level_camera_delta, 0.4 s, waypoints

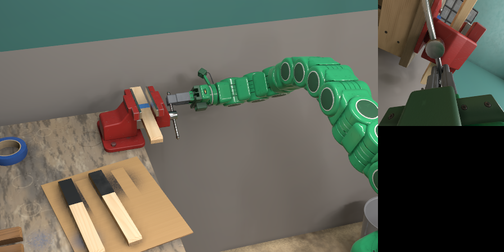R -35 1054 1636, -96 0 -28, 18 -77 -61, 10. Camera 2012, 1 58 82, 100 -2 0

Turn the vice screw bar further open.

R508483473575500523499
